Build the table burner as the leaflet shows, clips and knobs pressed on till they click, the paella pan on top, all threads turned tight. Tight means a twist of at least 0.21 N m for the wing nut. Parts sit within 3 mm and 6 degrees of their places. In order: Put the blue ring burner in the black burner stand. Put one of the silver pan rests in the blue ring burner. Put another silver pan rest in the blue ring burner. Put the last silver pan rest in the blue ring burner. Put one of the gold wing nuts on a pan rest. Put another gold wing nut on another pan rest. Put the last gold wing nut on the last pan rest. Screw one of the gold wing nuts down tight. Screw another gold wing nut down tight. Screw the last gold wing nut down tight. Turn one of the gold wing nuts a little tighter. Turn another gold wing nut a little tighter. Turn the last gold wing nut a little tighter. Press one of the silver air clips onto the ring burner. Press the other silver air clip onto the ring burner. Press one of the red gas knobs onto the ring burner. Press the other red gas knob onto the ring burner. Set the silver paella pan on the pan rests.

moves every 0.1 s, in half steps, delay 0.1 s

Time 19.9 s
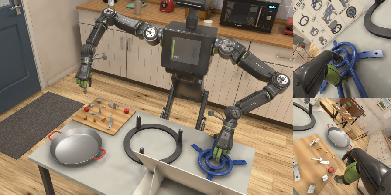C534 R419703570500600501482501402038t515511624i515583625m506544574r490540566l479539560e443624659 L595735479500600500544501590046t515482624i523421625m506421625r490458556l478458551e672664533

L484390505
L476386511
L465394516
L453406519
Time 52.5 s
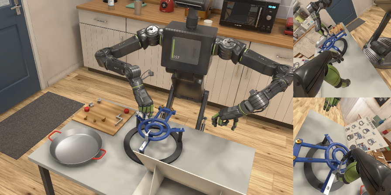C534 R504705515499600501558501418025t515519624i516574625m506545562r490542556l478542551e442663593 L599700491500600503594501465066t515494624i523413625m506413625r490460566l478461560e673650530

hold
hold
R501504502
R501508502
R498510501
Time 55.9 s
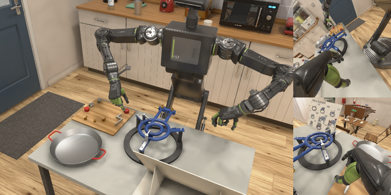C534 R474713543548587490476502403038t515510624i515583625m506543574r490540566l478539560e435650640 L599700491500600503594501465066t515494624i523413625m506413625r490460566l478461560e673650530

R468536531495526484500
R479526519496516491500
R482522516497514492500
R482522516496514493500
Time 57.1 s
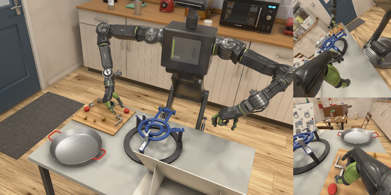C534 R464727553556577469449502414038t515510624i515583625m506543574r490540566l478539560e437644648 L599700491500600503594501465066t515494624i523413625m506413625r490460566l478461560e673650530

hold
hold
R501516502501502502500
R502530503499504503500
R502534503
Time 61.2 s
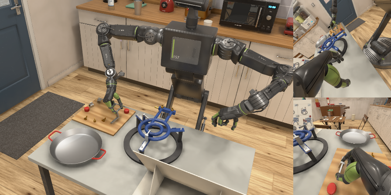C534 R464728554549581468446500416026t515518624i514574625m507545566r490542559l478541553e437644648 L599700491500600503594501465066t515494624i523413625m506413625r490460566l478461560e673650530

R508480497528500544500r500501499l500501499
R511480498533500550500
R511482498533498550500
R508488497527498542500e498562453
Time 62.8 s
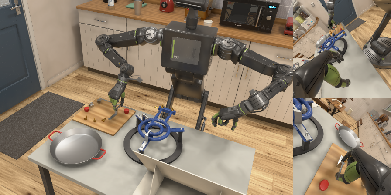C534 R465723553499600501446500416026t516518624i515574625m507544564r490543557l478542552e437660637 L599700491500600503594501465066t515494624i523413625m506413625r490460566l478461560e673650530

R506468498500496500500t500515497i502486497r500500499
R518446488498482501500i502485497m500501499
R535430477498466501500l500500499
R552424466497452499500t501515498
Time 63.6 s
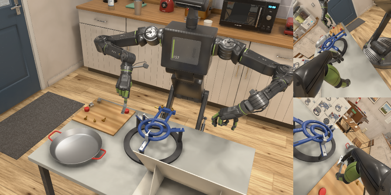C534 R479701543500600498490498401026t515519624i515574625m507545563r490543556l478542551e435658629 L599700491500600503594501465066t515494624i523413625m506413625r490460566l478461560e673650530

R568458451498434497500
R568462451498434497500
R568466451498434497500
R568472451499434496500
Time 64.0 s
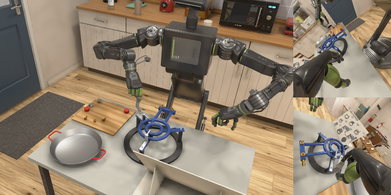C534 R494691532504600499538497408026t515519624i515574625m507545563r490543556l478542551e437662612 L599700491500600503594501465066t515494624i523413625m506413625r490460566l478461560e673650530

R568476451499434496500
R568480451499434496500t502515497
R568486451499434496500
R568494451501434497500
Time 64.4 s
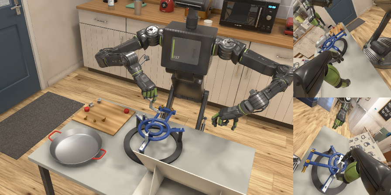C534 R507686522507600501574496432026t515519624i515574625m507545563r490543556l478542551e444665590 L599700491500600503594501465066t515494624i523413625m506413625r490460566l478461560e673650530

R568502451501434497500
R568516451501436497500
R566532452501438497500
R556554461501450497500
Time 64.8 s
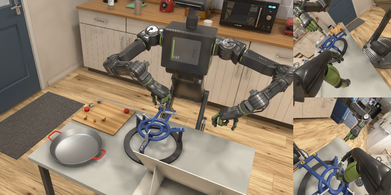C534 R522686511508599507597494475026t515519624i515574625m507545563r490543556l478542551e460665568 L599700491500600503594501465066t515494624i523413625m506413625r490460566l478461560e673650530

R539570472499464498500
R517560486498480501500
R503540498
R498518501
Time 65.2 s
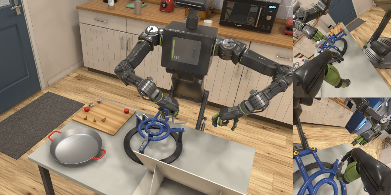C534 R533699503507599511599492510026t515519624i515574625m507545563r490543556l478542551e475667558 L599700491500600503594501465066t515494624i523413625m506413625r490460566l478461560e673650530

hold
hold
hold
hold
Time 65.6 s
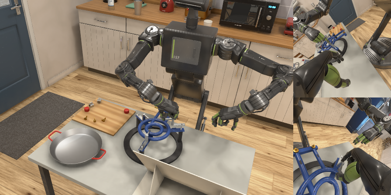C534 R533702503506599510599493510026t515519624i515574625m507545563r490543556l478542551e475668558 L599700491500600503594501465066t515494624i523413625m506413625r490460566l478461560e673650530

hold
R499498506
hold
hold
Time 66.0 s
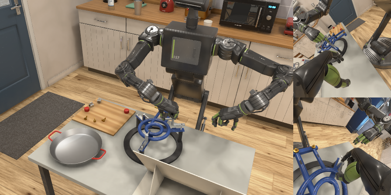C534 R533702503506599510599493510026t515519624i515574625m507545563r490543556l478542551e475668558 L599700491500600503594501465066t515494624i523413625m506413625r490460566l478461560e673650530

hold
R498506501502498499500
R499512498504498499500
R501514497506498501500
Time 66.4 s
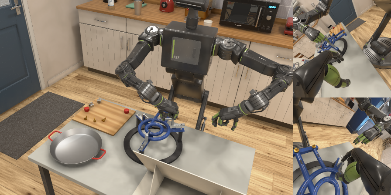C534 R533703503506599511599492511026t515519624i515574625m507545563r490543556l478542551e475668558 L599700491500600503594501465066t515494624i523413625m506413625r490460566l478461560e673650530

R499512498
R498508501
R499506503e497496499
hold
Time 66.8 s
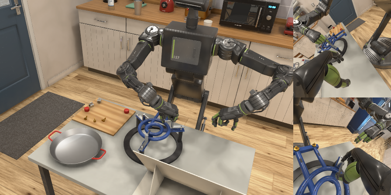C534 R533705503506599513599493511026t515519624i515574625m507545563r490543556l478542551e477668557 L599700491500600503594501465066t515494624i523413625m506413625r490460566l478461560e673650530

R498500501
hold
hold
R499502503
R501506502501500502500
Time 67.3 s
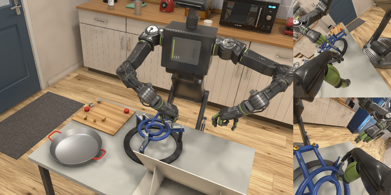C534 R533706502506599513599493511026t515519624i515574625m507545563r490543556l478542551e477668557 L599700491500600503594501465066t515494624i523413625m506413625r490460566l478461560e673650530

R501510502
R499510503
R499510503
R499508503
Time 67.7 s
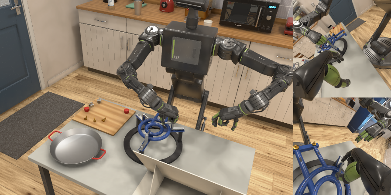C534 R533708502505599514599494511026t515519624i515574625m507545563r490543556l478542551e477668557 L599700491500600503594501465066t515494624i523413625m506413625r490460566l478461560e673650530

hold
hold
hold
R498500501t501508499i500493499
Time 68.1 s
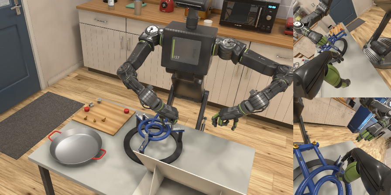C534 R533709502505599514599494511026t515519624i515574625m507545563r490543556l478542551e478669557 L599700491500600503594501465066t515494624i523413625m506413625r490460566l478461560e673650530

Rt501500500i500499500
Rt500498500i500502500
Rt500496500i501504500
Rt499493500i500508500m500499503r500499502l500499501
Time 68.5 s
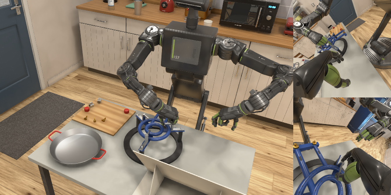C534 R533709502505599514599494511029t516517625i515576625m507545563r490543556l478542551e478669557 L599700491500600503594501465066t515494624i523413625m506413625r490460566l478461560e673650530

Rm500499506r500498504l501497503
Ri500504500r500499503l500499504
Rt500499500m500500506r500499506l501499503
R499492503m500499505r500499505l500501504
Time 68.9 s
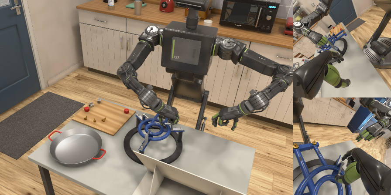C534 R533709502505599514599494511038t515511625i515583625m507544569r490541560l478540554e478669557 L599700491500600503594501465066t515494624i523413625m506413625r490460566l478461560e673650530

R499478503m500499505r500499505l501499505
R485462510500504500500t500512500i500488500r500500503
R457452521498512501500r500500502
R424456533496520501500t500511500i500488500
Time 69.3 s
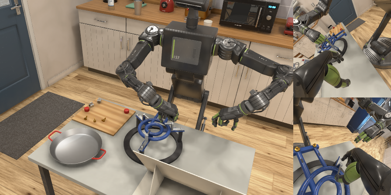C534 R532704503505599514599494510034t515513625i515581626m507543574r490540565l478539559e476667557 L599700491500600503594501465066t515494624i523413625m506413625r490460566l478461560e673650530

R396474546496526501500t500510500
R381492552497530502500t500503500i500495500e403504592
R377502554497534502500t500504500i500495500e410500600
R377510554497534502500t500502499i500497499e423500605
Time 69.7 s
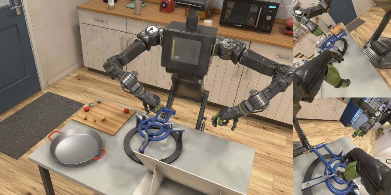C534 R508698512506599508599495489015t515526625i515568626m507543574r490540566l479539559e457668572 L599700491500600503594501465066t515494624i523413625m506413625r490460566l478461560e673650530

R379516553497532502500t500507498i500493498m500500499r500500499l500500499e436498606
R380520550498532504500t500502499i500497499m499500500r499500500l501500500
R381526549498532504500t501506499i501493499m500500499r500500499l500500499
R382530551498532504500t501509498i502490498m500500497r500500497l501500497
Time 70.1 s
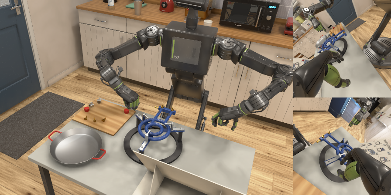C534 R482702523505600505593497464007t515530623i516562624m506543574r490540566l479539559e443667595 L599700491500600503594501465066t515494624i523413625m506413625r490460566l478461560e673650530

R384536549498532504500t501511497i502489497
R386542548496530505500t499496502i498506502m500500502r500500501l500500501
R389550546496530505500i498510503m500500502r500500502l500500502
R399558540498526504500m500500502e492484558
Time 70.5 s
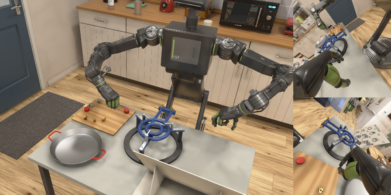C534 R457710534503600501583499444000t516536623i516558624m506543573r490540564l479539558e437665616 L599700491500600503594501465066t515494624i523413625m506413625r490460566l478461560e673650530

R418566532499522503500m500500501r500500501l500500501
R445562522499516503500r500500501
R473548513499508503500
R492528505
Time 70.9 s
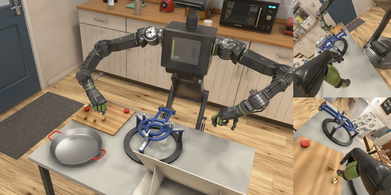C534 R442722540501600500574499433009t515530625i515563626m507543574r490540566l478539559e436664625 L599700491500600503594501465066t515494624i523413625m506413625r490460566l478461560e673650530

hold
R500502500
hold
hold
hold
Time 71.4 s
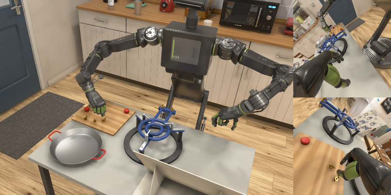C534 R441726540500600500573500432009t515530625i515563626m506543574r490540566l478539559e437665625 L599700491500600503594501465066t515494624i523413625m506413625r490460566l478461560e673650530

hold
R503500501
hold
R502500499
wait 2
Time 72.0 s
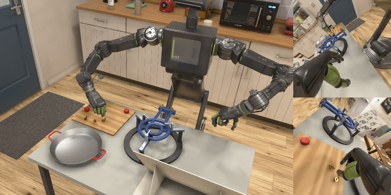C534 R441726540500600500573500432009t515530625i515563626m506543574r490540566l478539559e437665625 L599700491500600503594501465066t515494624i523413625m506413625r490460566l478461560e673650530

R504518502
R507536503501498502500
R506542501503496501500
R504536499t500502500i500499500
